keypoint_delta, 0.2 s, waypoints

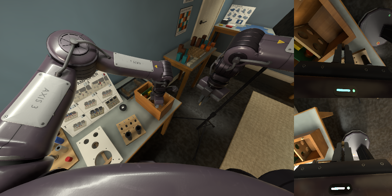R 284 410 296, 0 100 -1, 55 0 -83, 7. L 64 528 352, 0 100 0, 0 0 -100, 7. Base. Head 0 52. Camera 1509, 0 79 61, 100 0 0

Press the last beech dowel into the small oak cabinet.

R500500500504500494496500505 L500506500501499507501499494 B500500500 E499500
